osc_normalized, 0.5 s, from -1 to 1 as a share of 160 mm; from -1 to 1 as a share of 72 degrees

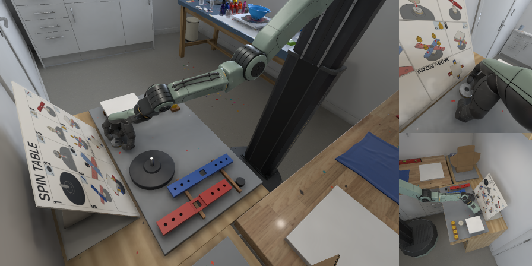R 830 -166 25, 35 13 -93, 35 -94 0, 33, tips 21 21 133, 21 93 135, 8 52 89, -13 48 80. Base. Camera 933 363 606, -49 -50 -71, -79 61 11

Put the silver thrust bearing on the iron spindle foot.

[-0.002, 0.000, -0.003, 0.000, 0.000, 0.000, 0.66, 0.007, 0.066, -0.028, 0.011, -0.064, -0.027, 0.000, 0.000, 0.000, 0.000, 0.000, 0.000, 0.000, 0.000, 0.000]
